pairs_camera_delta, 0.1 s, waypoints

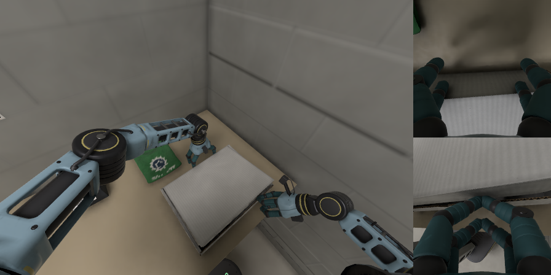R 203 240 585, -59 29 75, 74 -18 65, 0, tips 18 -4 130, 19 5 130, -19 4 131, -19 -5 130. L -21 90 745, 8 60 79, 79 -53 32, 100, tips 19 58 131, 19 -58 131, -19 -58 131, -19 58 131. Base. Head -3 49. Camera 677, 0 -66 -75

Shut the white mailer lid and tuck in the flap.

R: position x=-1 y=+1 z=+3 rotation rx=-0.1 ry=+0.0 rz=+0.0 thumb thumb_x=+0 thumb_y=+23 thumb_z=-15 index index_x=+0 index_y=-34 index_z=-25 middle middle_x=+0 middle_y=-34 middle_z=-26 ring ring_x=+0 ring_y=+33 ring_z=-24 | L: position x=+2 y=+1 z=-1 rotation rx=+0.0 ry=+0.7 rz=-0.3 grip=+1 thumb thumb_x=+0 thumb_y=+1 thumb_z=+1 index index_x=+0 index_y=+0 index_z=+0 middle middle_x=+0 middle_y=+0 middle_z=+1 ring ring_x=+0 ring_y=+2 ring_z=+0 | base forward=+0 left=+0 turn_left=+0.0 | head pan=-0.7 tilt=+0.1
